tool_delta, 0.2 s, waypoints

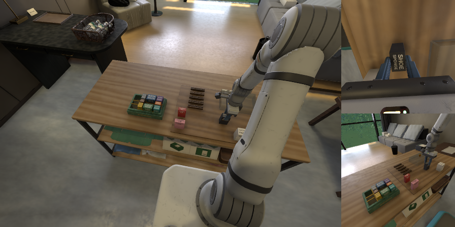R 318 686 464, 0 100 0, 20 0 98, 31. Base. Camera 770, 0 82 57, 100 0 0

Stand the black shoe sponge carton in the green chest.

R515500468500500500497 B500500500
